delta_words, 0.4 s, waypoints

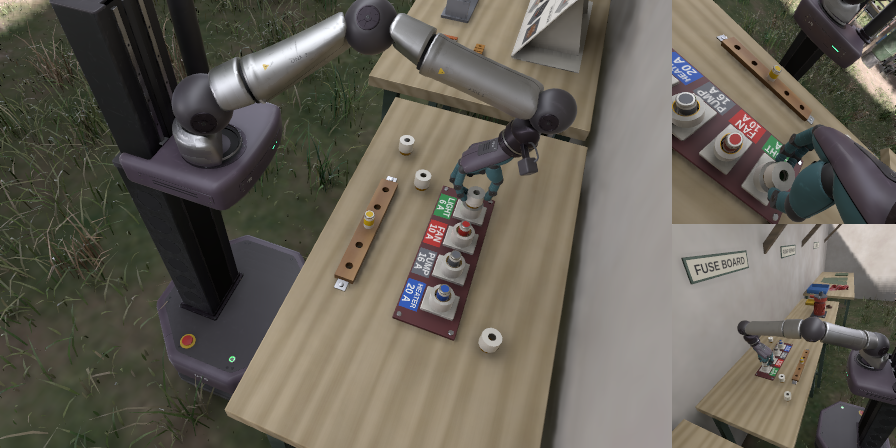R 294 774 674, 16 98 -5, -94 17 30, 31, tips 15 25 124, 24 71 126, 5 70 125, -10 43 56, -22 42 51. Base. Camera 848, 0 79 61, 100 0 0

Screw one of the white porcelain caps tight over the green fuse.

R down 1 away 1 ccw 45 open 14t500493500i500505500m500507500r501497505l500498504 B500500500
